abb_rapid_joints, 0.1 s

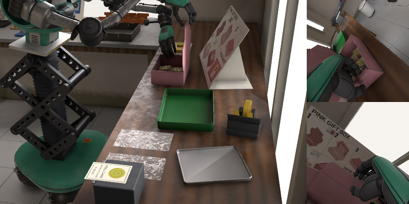R joints 74 0 -48 76 13 -81 41, 668 58 1018, 28 1 -96, 95 12 28, 24, tips 15 27 125, 21 66 125, 4 66 125, -12 67 121, -27 69 109. L joints 54 47 -49 90 89 -60 -70, 564 157 824, 32 -5 -95, -1 100 -6, 28, tips 15 -25 124, 21 -68 125, 4 -68 125, -12 -69 122, -27 -71 109. Torso joints 220. Base. Camera 967 -1565 1481, -24 85 -46, 97 26 -2
T_ROB_R: MoveAbsJ [74.1,0.3,-47.6,75.9,12.5,-80.9,40.6], vmax, fine, tool0;
T_ROB_R: g_MoveTo 24.0;
T_ROB_R: Set_thumb [15.2,27.1,124.5];
T_ROB_R: Set_index [21.1,66.1,125.5];
T_ROB_R: Set_middle [3.9,66.0,125.2];
T_ROB_R: Set_ring [-12.2,66.7,121.4];
T_ROB_R: Set_little [-27.3,69.1,109.5];
T_ROB_L: MoveAbsJ [53.9,47.1,-49.2,90.3,89.5,-59.7,-70.5], vmax, fine, tool0;
T_ROB_L: g_MoveTo 28.1;
T_ROB_L: Set_thumb [14.9,-25.3,124.2];
T_ROB_L: Set_index [21.0,-68.3,125.1];
T_ROB_L: Set_middle [4.0,-68.4,124.9];
T_ROB_L: Set_ring [-12.5,-68.9,121.7];
T_ROB_L: Set_little [-27.4,-70.6,109.3];
Set_torso [220.0];
Set_base [0.0,0.0,0.0];

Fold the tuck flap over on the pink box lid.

T_ROB_R: MoveAbsJ [73.2,0.5,-47.9,76.1,12.1,-80.1,41.0], vmax, fine, tool0;
T_ROB_R: g_MoveTo 23.7;
T_ROB_R: Set_thumb [15.0,27.4,124.5];
T_ROB_R: Set_index [21.2,66.4,125.5];
T_ROB_R: Set_ring [-12.2,66.5,121.5];
T_ROB_R: Set_little [-27.3,69.4,109.5];
T_ROB_L: MoveAbsJ [53.4,46.3,-49.5,88.9,89.1,-58.9,-71.7], vmax, fine, tool0;
T_ROB_L: g_MoveTo 28.3;
T_ROB_L: Set_thumb [15.1,-24.8,124.2];
T_ROB_L: Set_little [-27.3,-70.7,109.3];
Set_base [0.0,0.3,0.0];
